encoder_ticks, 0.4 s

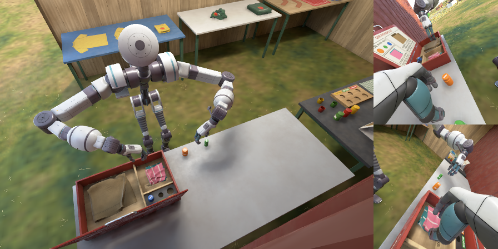R joints 98 73 -81 125 102 -56 -46, 542 -229 182, 11 -3 -99, 3 100 -2, 39, tips 21 29 153, 30 88 155, 6 88 154. L joints 60 67 -37 120 95 -69 -35, 558 256 170, 0 0 -100, -24 97 0, 60, tips 21 -18 153, 30 -98 155, 5 -98 155. Torso joints 470. Base. Camera 1261 -182 1369, -57 25 -78, 40 92 0
3163,2882,1127,3466,3210,1411,1529,39,21,29,153,30,88,155,6,88,154,2729,2810,1628,3418,3130,1259,1646,60,21,-18,153,30,-98,155,5,-98,155,470,0,0,2048

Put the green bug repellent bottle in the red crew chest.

3163,2882,1127,3465,3209,1410,1529,39,21,28,153,30,87,155,6,88,154,2642,2878,1641,3406,3164,1325,1555,60,21,-18,153,29,-98,155,5,-98,155,470,0,0,2048
